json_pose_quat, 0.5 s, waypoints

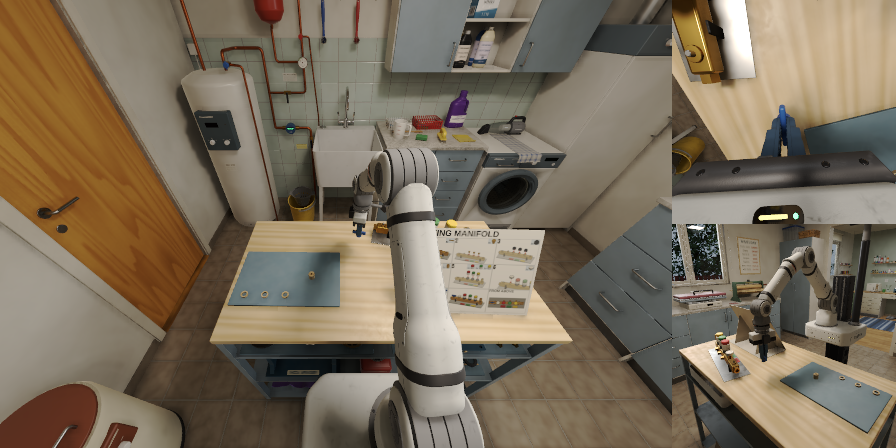R 673 55 111, 0 1 -100, -98 21 0, 7. Base. Head 0 42. Camera 7 150 753, 74 0 -67, 0 -100 0
{"arm": {"position": [0.673, 0.055, 0.111], "rotation": [0.003, -0.629, 0.777, 0.002], "gripper": 0.007}, "base": [0.000, 0.000, 0.000], "head": [0.001, 0.734]}

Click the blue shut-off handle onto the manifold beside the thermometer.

{"arm": {"position": [0.745, -0.045, 0.121], "rotation": [0.001, -0.621, 0.784, -0.001], "gripper": 0.000}}
